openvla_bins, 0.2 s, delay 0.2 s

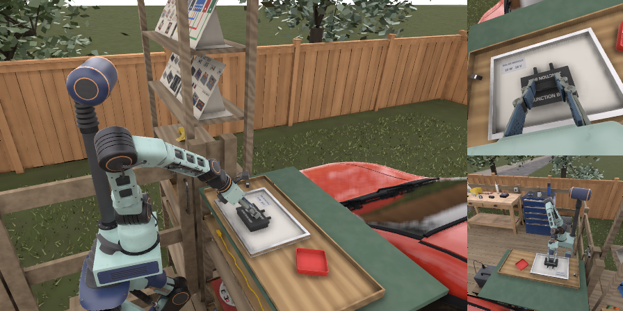R 72 212 1219, 56 58 59, 41 43 -81, 49. Camera 1678, 1 -89 -46

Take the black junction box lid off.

128 122 125 128 128 128 73
